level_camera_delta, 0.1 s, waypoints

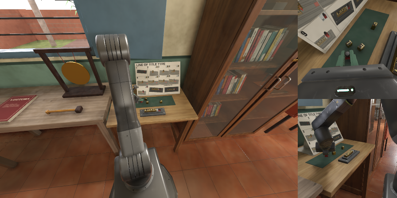R -68 585 648, 55 68 48, 65 0 -76, 15. Camera 619, 0 67 75, 100 0 0

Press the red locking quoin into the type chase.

R506470496500500500493
